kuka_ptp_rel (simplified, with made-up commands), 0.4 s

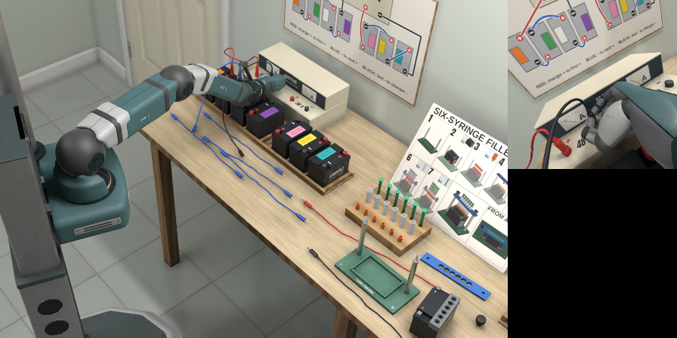R joints -32 82 49 -22 78, 764 499 888, 29 87 -39, 94 -33 -3, 0, tips 18 35 105, 19 55 109, 7 45 63. Torso joints 677. Base. Camera -10 -1233 2226, 28 67 -68, 93 -37 2

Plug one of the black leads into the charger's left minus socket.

PTP_REL {A1 -0.06, A2 -1.11, A3 1.18, A4 0.59, A5 0.82}
GRIP(0.0)
SET_thumb({thumb_x -1.3, thumb_y -9.8, thumb_z 6.0})
SET_index({index_x -2.0, index_y 7.9, index_z 6.8})
SET_middle({middle_x 0.0, middle_y 0.0, middle_z -1.1})
